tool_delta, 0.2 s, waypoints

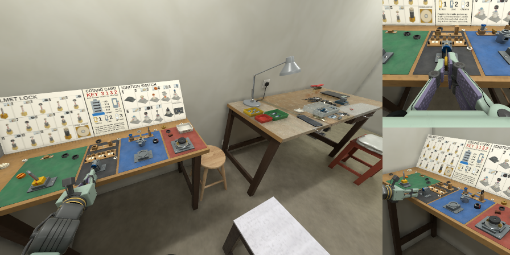R -422 473 326, -36 30 88, 92 0 38, 5. Base. Camera 514, 0 56 83, 100 0 0

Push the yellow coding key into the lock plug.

R500500501500500500495 B500500500
